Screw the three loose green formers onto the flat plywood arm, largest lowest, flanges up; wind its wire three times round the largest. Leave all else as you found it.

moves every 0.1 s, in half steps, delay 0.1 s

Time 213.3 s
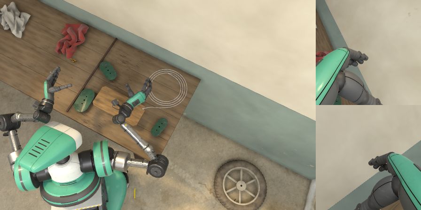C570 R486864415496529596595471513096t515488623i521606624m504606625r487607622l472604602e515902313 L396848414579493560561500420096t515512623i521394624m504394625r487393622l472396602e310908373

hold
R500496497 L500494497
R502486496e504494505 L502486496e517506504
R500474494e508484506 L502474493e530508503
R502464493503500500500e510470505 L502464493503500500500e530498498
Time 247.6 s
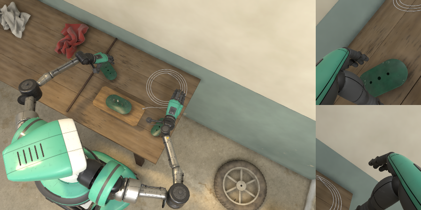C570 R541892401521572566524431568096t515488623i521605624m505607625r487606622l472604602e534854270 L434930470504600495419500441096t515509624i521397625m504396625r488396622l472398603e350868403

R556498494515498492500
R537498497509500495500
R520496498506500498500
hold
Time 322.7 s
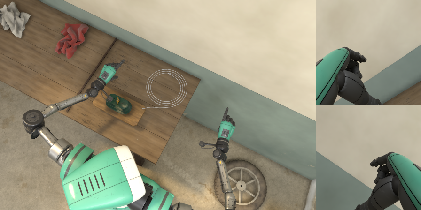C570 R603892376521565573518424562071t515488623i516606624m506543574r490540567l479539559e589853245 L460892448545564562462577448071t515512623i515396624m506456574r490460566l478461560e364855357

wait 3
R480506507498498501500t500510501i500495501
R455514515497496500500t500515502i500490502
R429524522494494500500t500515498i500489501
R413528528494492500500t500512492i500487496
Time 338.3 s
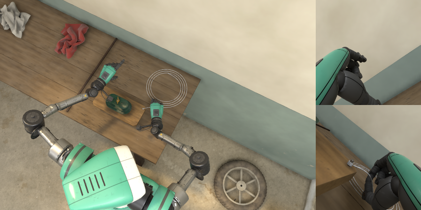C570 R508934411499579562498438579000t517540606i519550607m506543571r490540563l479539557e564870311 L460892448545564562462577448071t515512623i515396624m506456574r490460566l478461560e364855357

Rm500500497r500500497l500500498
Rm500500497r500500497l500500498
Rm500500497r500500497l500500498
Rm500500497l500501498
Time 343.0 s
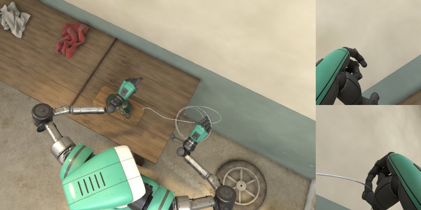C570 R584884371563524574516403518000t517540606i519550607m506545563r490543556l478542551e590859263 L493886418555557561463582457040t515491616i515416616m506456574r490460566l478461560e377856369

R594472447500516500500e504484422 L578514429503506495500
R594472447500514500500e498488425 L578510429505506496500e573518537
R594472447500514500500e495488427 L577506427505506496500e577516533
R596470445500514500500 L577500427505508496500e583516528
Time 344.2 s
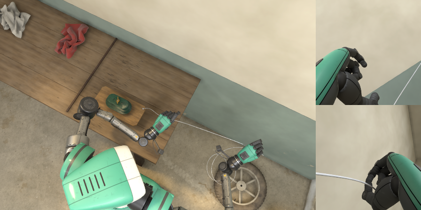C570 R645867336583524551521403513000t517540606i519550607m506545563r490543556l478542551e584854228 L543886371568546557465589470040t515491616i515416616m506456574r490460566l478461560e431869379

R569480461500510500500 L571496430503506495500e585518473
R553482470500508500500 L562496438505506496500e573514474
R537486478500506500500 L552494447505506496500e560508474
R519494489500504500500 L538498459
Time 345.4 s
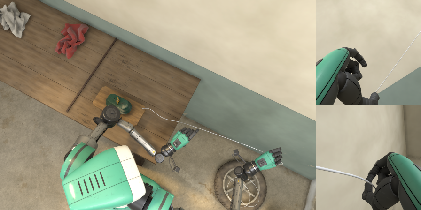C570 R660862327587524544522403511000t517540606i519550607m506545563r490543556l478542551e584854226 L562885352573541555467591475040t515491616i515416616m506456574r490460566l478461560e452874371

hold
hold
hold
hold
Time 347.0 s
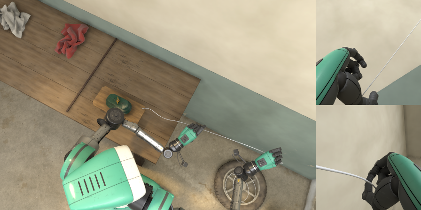C570 R661862327587524544522403511000t517540606i519550607m506545563r490543556l478542551e584854226 L575889360573541555468591475031t515485609i516422610m506456574r490460566l478461560e458874367

L532500525t501490498i501510499e514508488
L530504522t501491499i500505500e507522486
L524506519i500505500e505528485
L513502512t500502499i501505498m500500499r500500499l501500499e502518490
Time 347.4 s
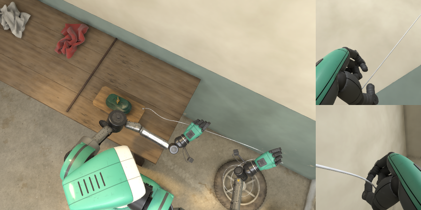C570 R660862327587524544522403511000t517540606i519550607m506545563r490543556l478542551e584854226 L582890365573541555467591475013t517473606i517433608m506456574r490460566l478461560e460877364

L504500505t500505500i500502500m501500500l501500500
Lt500500501m500500501
Lt500497501i500502501m500500501
R500500500 Lt500496500i500505500
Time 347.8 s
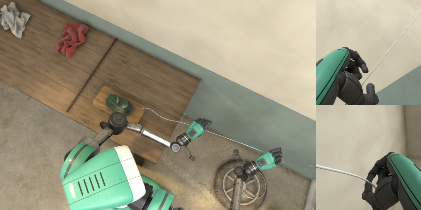C570 R660862327587524544522403511000t517540606i519550607m506545563r490543556l478542551e584854226 L583890366573541555468591475012t517474607i518435608m506457574r490460566l479461560e460878363

Lt501495500i501505500
Li501505500
Li500505500
Lt500497499i500505500
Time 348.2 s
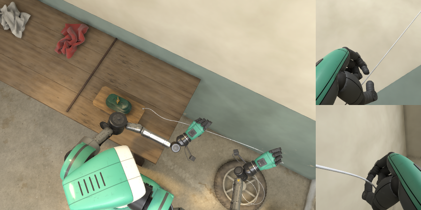C570 R660862327587524544522403511000t517540606i519550607m506545563r490543556l478542551e584854226 L583890366573541555468591475004t518468607i519441608m506457575r490460566l479461560e460878363

Lt500497499i501505500
Lt500497500i501505500
Lt500497500
Lt500497500
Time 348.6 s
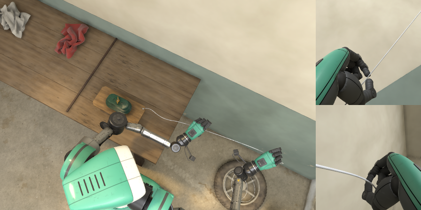C570 R660862327587524544522403511000t517540606i519550607m506545563r490543556l478542551e584854226 L583890366573541555468591475000t518465606i519447608m506457575r490460566l479461560e460878363

Lt500496500i500501500
Lt500496500
Lt500496500
Li500502499
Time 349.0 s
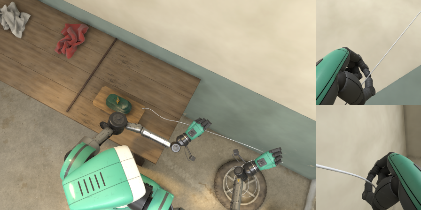C570 R660862327587524544522403511000t517540606i519550607m506545563r490543556l478542551e584854226 L583890366573541555468591475000t518461607i519448608m506457575r490460566l479461560e460878363

Lt500494496i501507495m500500498r500500499l500500499
Lt500498498i500504498m500500497r500500497l501500497
Lm500500497
Lm500500497r500500497l500500497
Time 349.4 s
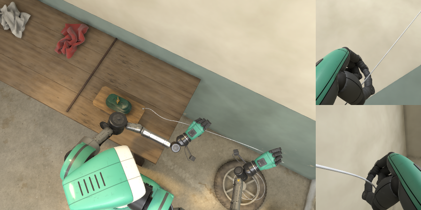C570 R660862327587524544522403511000t517540606i519550607m506545563r490543556l478542551e584854226 L583890366573541555468591475000t517460606i519449608m506456572r490460564l479461558e460878363

Lm500500497r500499498
Lm500500497r500499498l500499499
Lt500498499i500502499l500499499
Lr500499499
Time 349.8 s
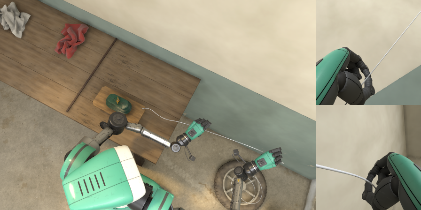C570 R660862327587524544522403511000t517540606i519550607m506545563r490543556l478542551e584854226 L583890366573541555468591475000t517461606i519449608m507456569r490459561l479461556e460878363

Li500501499
hold
hold
hold
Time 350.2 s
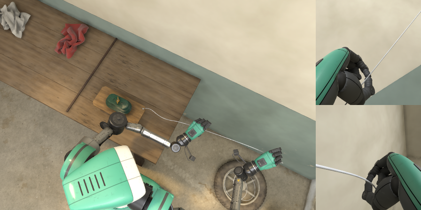C570 R660862327587524544522403511000t517540606i519550607m506545563r490543556l478542551e584854226 L583890366573541555468591475000t517461606i519449608m507456568r490459561l478460555e460878363

Li501502499
hold
Lt500499499
hold
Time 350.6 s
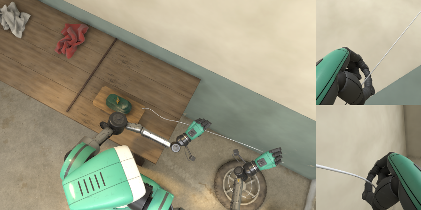C570 R660862327587524544522403511000t517540606i519550607m506545563r490543556l478542551e584854226 L583890366573541555468591475000t517461606i520449608m507456568r490459561l478460555e460878363

hold
hold
hold
hold
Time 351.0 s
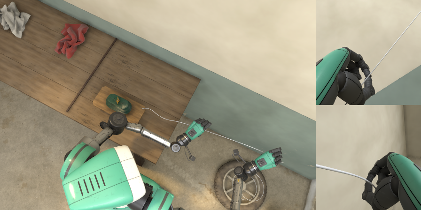C570 R660862327587524544522403511000t517540606i519550607m506545563r490543556l478542551e584854226 L583890366573541555468591475000t517461606i520449608m507456568r490459561l478460555e460878363

hold
hold
Lt501498499
hold
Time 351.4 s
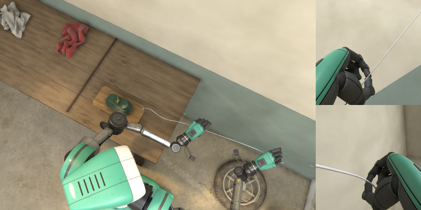C570 R660862327587524544522403511000t517540606i519550607m506545563r490543556l478542551e584854226 L583890366573541555468591475000t517461606i520449608m507456568r490459561l478460555e460878363

hold
Lt500498499
hold
hold
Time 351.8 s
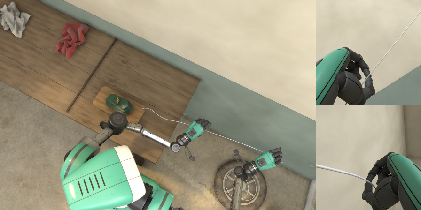C570 R660862327587524544522403511000t517540606i519550607m506545563r490543556l478542551e584854226 L583890366573541555468591475000t518461606i520449608m507456568r490459561l478460555e460878363

hold
hold
hold
hold
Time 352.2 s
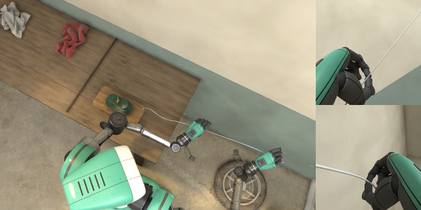C570 R660862327587524544522403511000t517540606i519550607m506545563r490543556l478542551e584854226 L583890366573541555468591475000t518461606i520449608m507456568r490459561l478460555e460878363

hold
hold
Lt500497499
hold
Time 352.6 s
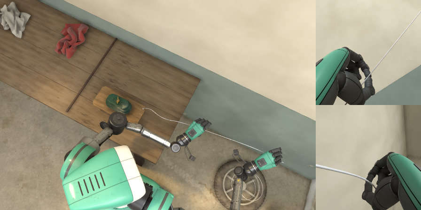C570 R660862327587524544522403511000t517540606i519550607m506545563r490543556l478542551e584854226 L583890366573541555468591475000t518461606i520449608m507456568r490459561l478460555e460878363

hold
Lt501498499
hold
hold
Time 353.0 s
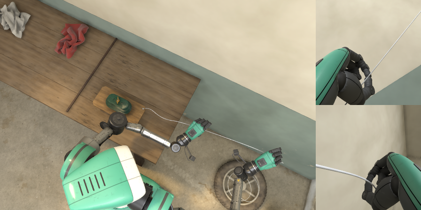C570 R660862327587524544522403511000t517540606i519550607m506545563r490543556l478542551e584854226 L583890366573541555468591475000t518460606i520449608m507456568r490459561l478460555e460878363

Lt500499499
hold
hold
hold
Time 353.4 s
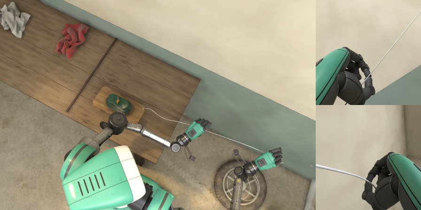C570 R660862327587524544522403511000t517540606i519550607m506545563r490543556l478542551e584854226 L583890366573541555468591475000t518461606i520449608m507456568r490459561l478460555e460878363

hold
Lt500498499
hold
hold
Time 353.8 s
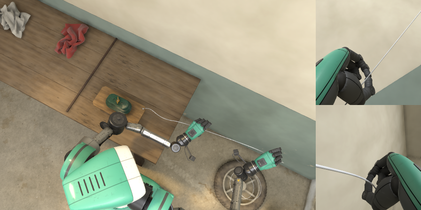C570 R660862327587524544522403511000t517540606i519550607m506545563r490543556l478542551e584854226 L583890366573541555468591475000t518461606i520449608m507456568r490459561l478460555e460878363

R490486504 L499490514e493506504
R475464511 L498478537e485508508
R458440518 L495464561500498500500
R446422523 L492452582i500502498
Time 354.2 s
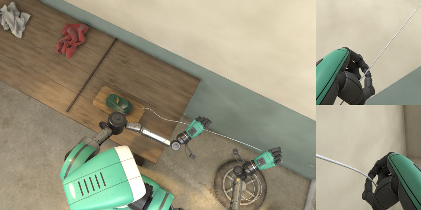C570 R657858329587524544522403511000t517540606i519550607m506545563r490543556l478542551e583854225 L583887371572541555467591475000t517461606i520449608m507456568r490459561l479460555e458878365

R441414527 L488446590502496499500t501489494i501510493
R441412530 L485446593t503482488i503517487m500500499r500500499l500500499e478466527
R440414531 L481446594500496500500t504479486i504519485m500500497r500499498l500499498e474464528
R441418533 L472450596500496500500r500499497e470466526
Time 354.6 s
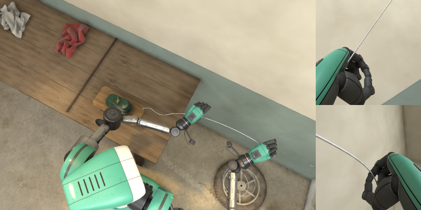C570 R645840335587524544522403511000t517540606i519550607m506545563r490543556l478542551e584853227 L580876391571540558468592475000t517460606i520450607m507456568r490459560l478460554e453872371

R442422534 L464452593498496501500m500500497l501499498e464470526
R445426535 L456454589498494501500t504479485m500499498r499499498l500499498e460472524
R449432536 L449458587498494501500m500499498r499499498e454474524
R451438538500502500500 L442462585498494501500e450474522
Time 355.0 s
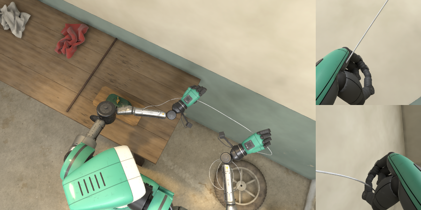C570 R633824342587524544522403511000t517540606i519550607m506545563r490543556l478542551e587849234 L573866410568541560468591473000t517460606i520450607m507456564r490457557l478458552e445865376

R452444537 L435468584497496503500e445476522
R455450537 L431470582497496503500t504479485e442478519
R457458535 L427476577497494503500e442480516
R458464534 L423480576497494503500e440482513
